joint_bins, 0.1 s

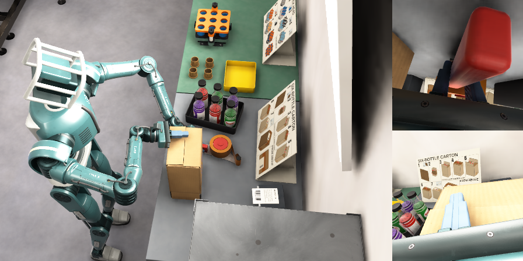R joints 87 18 -102 115 2 -82 98, 527 36 1161, 95 24 -19, 24 -97 1, 0. L joints 71 37 -110 88 18 -40 -93, 584 165 873, 69 -12 -71, 17 99 -1, 22. Torso joints 498. Base. Camera 721 -1047 2703, -8 58 -81, 99 11 -2

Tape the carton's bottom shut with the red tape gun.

128 128 128 128 128 128 128 0 128 128 128 128 128 128 128 1 128 128 128 128
